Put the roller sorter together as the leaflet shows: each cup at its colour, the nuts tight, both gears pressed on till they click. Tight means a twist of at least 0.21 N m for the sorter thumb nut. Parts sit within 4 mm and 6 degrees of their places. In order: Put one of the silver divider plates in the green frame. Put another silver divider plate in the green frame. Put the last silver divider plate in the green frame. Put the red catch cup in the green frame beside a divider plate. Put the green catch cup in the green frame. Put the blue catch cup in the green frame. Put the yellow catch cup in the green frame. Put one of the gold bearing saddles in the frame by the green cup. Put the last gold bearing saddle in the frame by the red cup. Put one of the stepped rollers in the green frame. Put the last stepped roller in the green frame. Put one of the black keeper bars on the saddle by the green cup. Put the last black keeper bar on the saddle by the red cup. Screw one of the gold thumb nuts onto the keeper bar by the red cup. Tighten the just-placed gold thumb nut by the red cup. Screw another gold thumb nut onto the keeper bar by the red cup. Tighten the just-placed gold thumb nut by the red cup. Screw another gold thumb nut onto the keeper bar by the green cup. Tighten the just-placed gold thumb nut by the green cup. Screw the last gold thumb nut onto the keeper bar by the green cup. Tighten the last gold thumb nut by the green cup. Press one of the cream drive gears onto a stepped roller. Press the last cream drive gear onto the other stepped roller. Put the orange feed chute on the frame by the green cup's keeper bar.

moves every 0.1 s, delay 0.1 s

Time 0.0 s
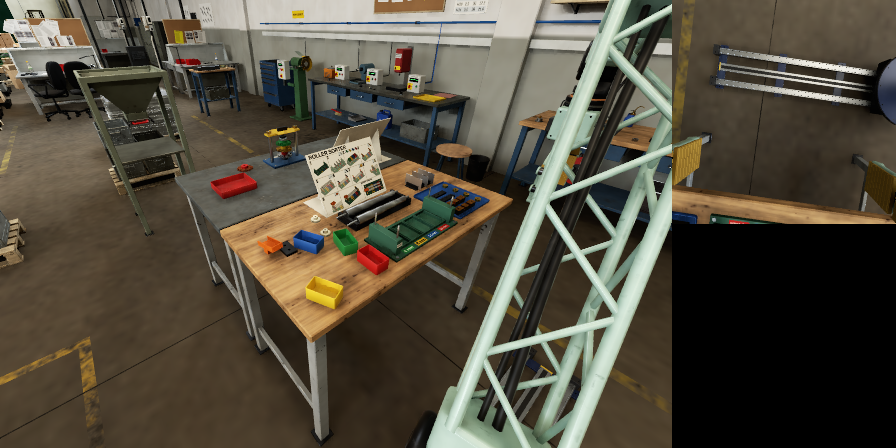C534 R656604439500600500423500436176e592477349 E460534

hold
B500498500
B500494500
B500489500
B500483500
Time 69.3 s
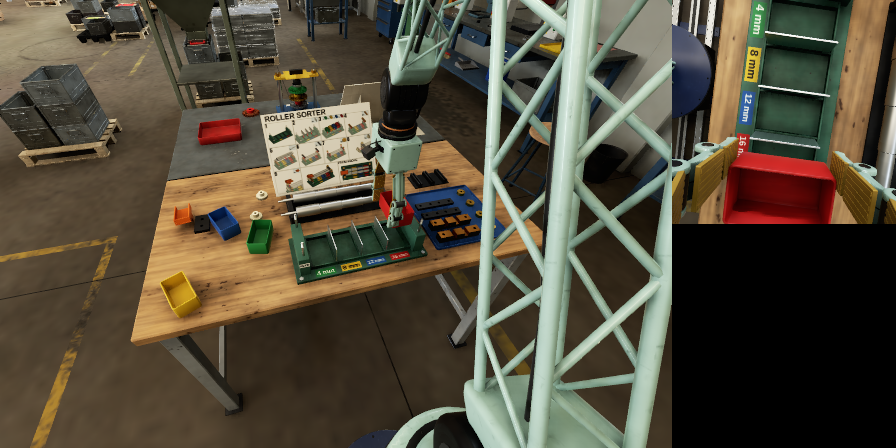C545 R538643410500600500474500596109e543464339 E485545

R457488481
R450498479
R449500477
R450501477
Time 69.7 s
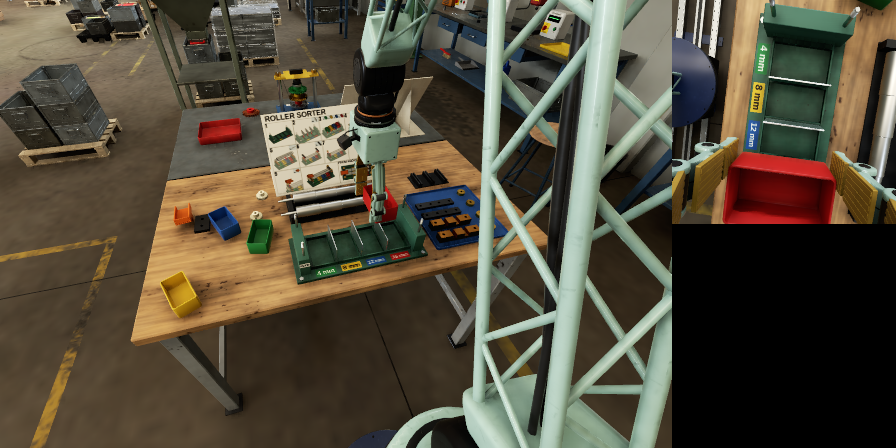C545 R519635401502600500474501596109e532459328 E485545

R450502477499499502500
R450502477
R449502478
R449501478
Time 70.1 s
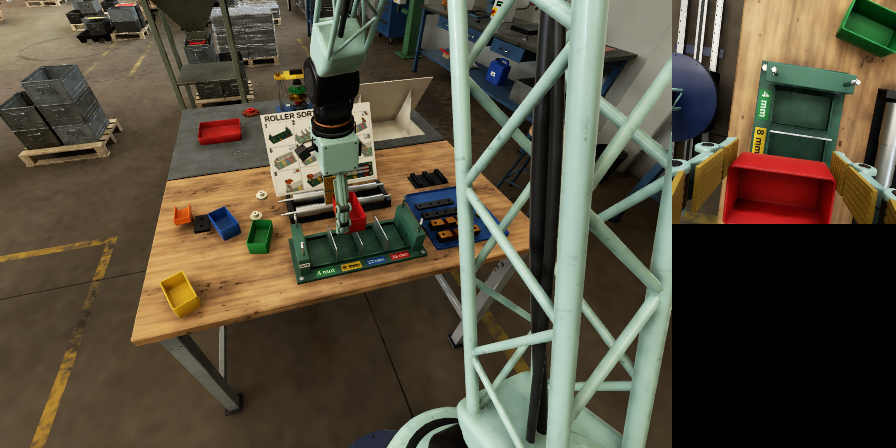C545 R497636391503600500473500596109e520458323 E485545

R450501477
R450502477
R449503478
R450509479
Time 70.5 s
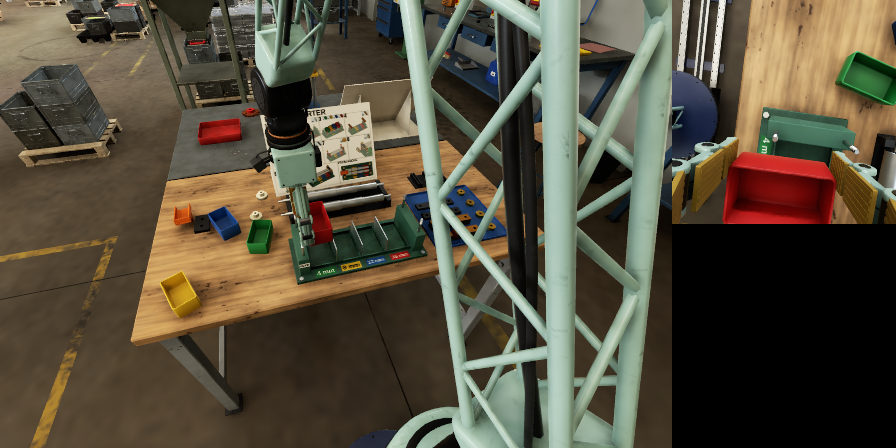C545 R478636383503600500473500596109e512459319 E485545

R453517479498499502500
R458528481
R464536484
R471544488
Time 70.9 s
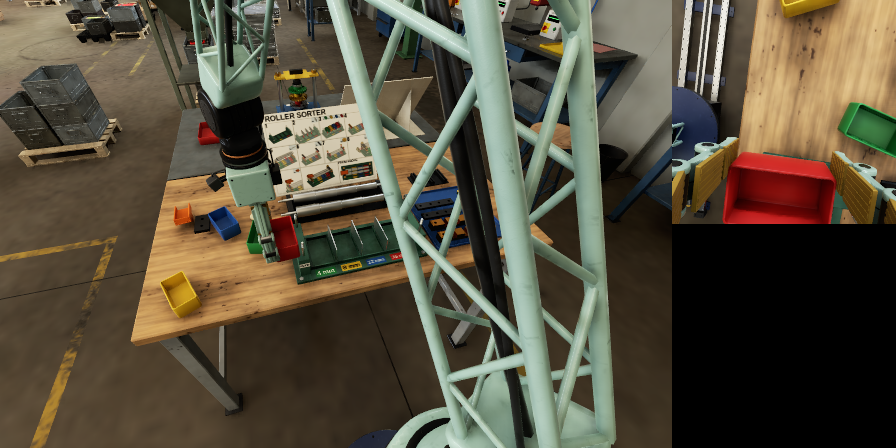C545 R455645373504600499472502596109e493466321 E485545

R478548490
R482549492
R485546493
R490536495
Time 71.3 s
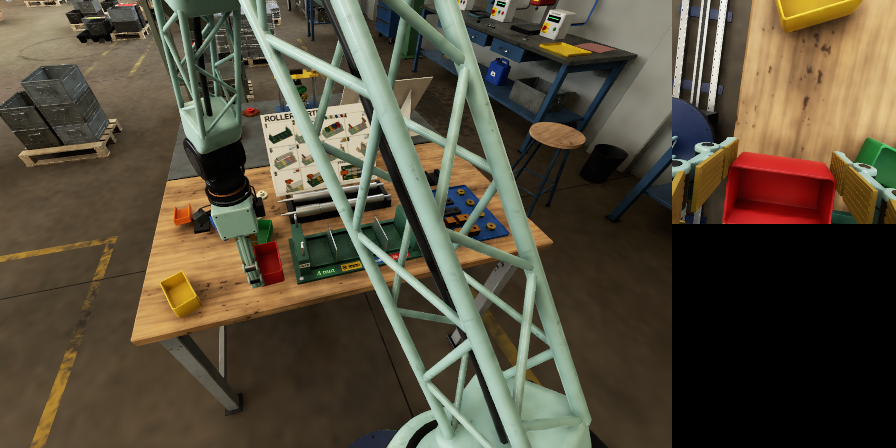C545 R446666369503600498472502596109e479478331 E485545

R496524498
R500511499
hold
hold
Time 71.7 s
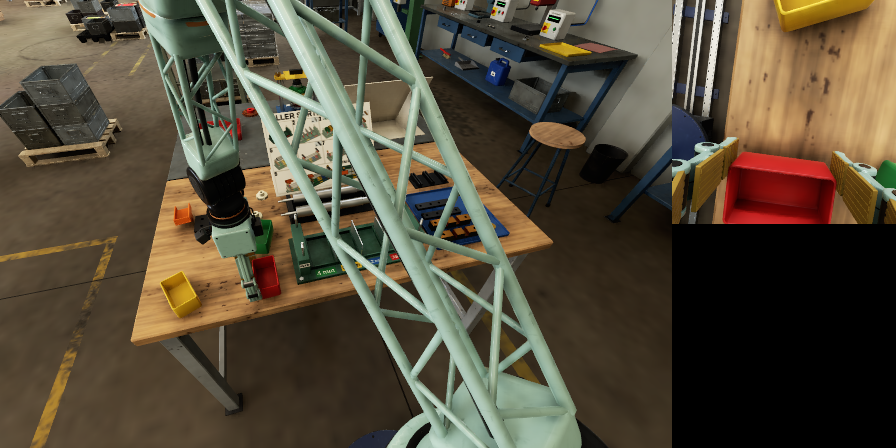C545 R444675368501600499472502596109e475482334 E485545

hold
R500501500
R500503501500501500500
R500504501
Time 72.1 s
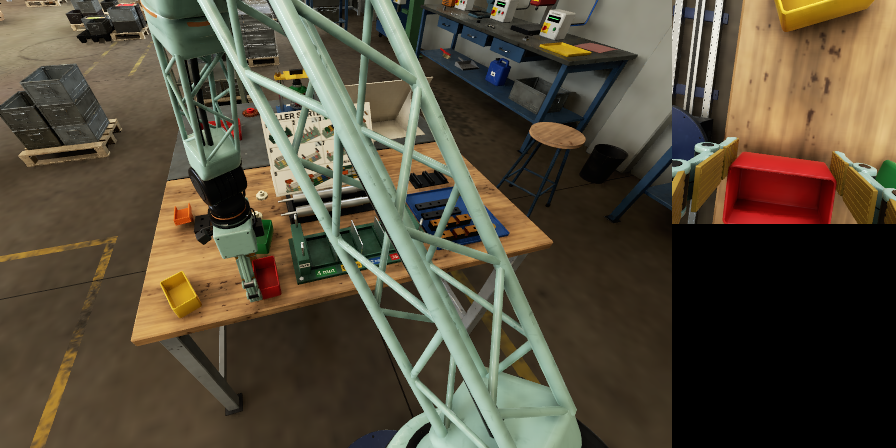C545 R444675368501600499472501596109e475482334 E485545

R500505501501501500500
R500505500
R499505500501501500500
R500500500501500500500
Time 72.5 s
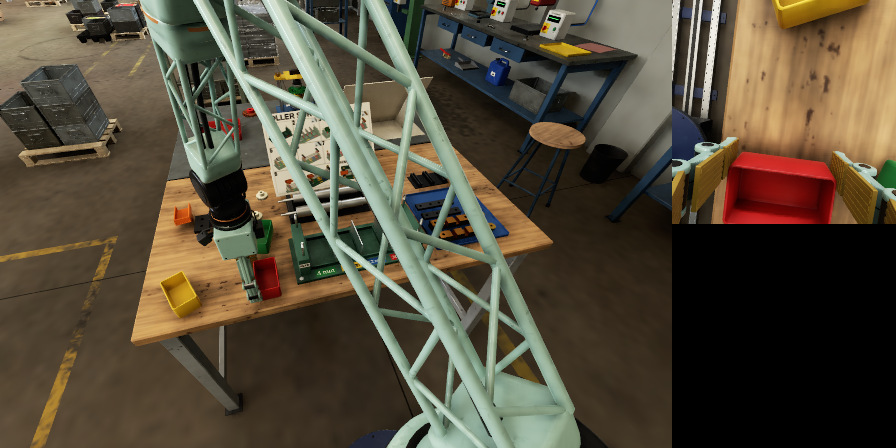C545 R444677368502600499474502596109e474484335 E485545

hold
hold
hold
hold
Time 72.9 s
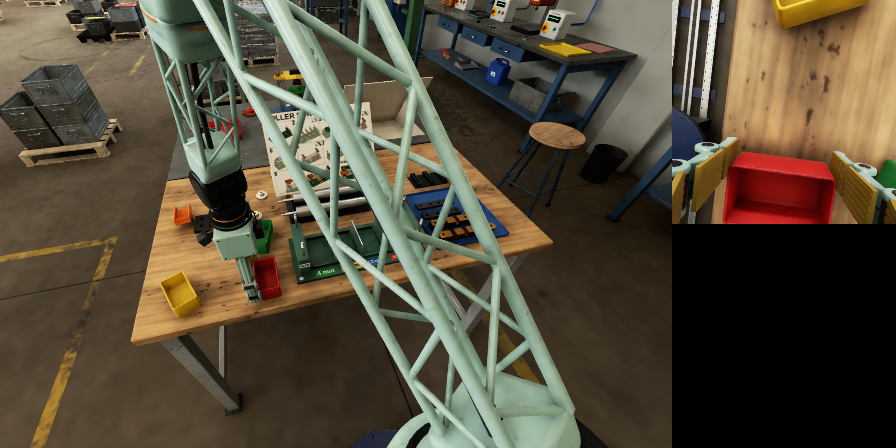C545 R444677368501600500473501596109e474483334 E485545

hold
R499500500500500501525
hold
hold
